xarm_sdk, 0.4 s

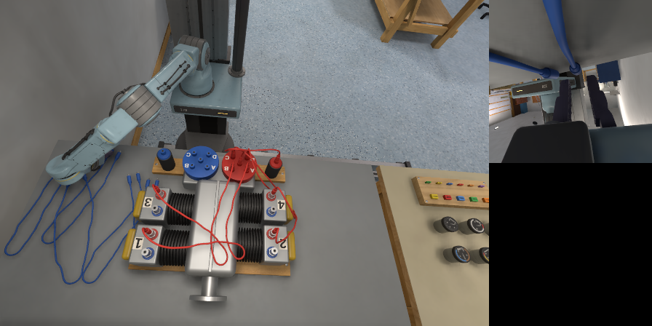R 450 -302 33, -72 19 -67, -26 -97 0, 21. Base. Camera 900 172 883, -47 7 -88, -3 99 10
arm.set_servo_cartesian([449.9, -301.9, 32.6, 179.9, 48.1, -14.9])
arm.set_gripper_position(244)
base.move(0.0, 0.0, 0.0)

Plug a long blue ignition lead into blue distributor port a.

arm.set_servo_cartesian([443.5, -301.4, 13.7, 179.7, 49.8, -15.1])
base.move(0.0, 0.2, 0.0)
